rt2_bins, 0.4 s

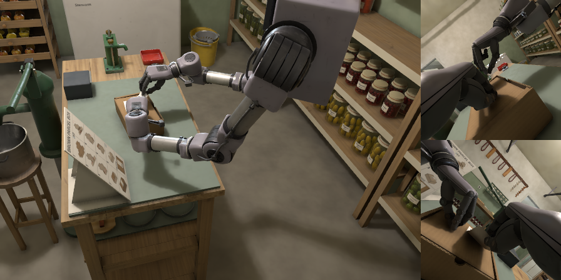R 581 -126 940, 52 29 -81, 56 60 57, 0, tips 15 37 123, 20 48 124, 5 45 124, -12 43 56, -28 40 51. L 548 -50 893, 26 -48 -84, -40 74 -54, 0, tips 15 -46 122, 21 -53 126, 5 -49 125, -11 -47 122, -28 -48 110. Base. Camera -22 905 1726, 22 -72 -66, -94 -34 6

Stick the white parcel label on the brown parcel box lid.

0 128 128 128 128 128 128 255 128 128 128 128 128 128 128 128 128 128 128 128 128 128 128 128 128 128 128 128 128 255 128 128 128 128 128 128 128 128 128 128 128 128 128 128 128 128 128 128
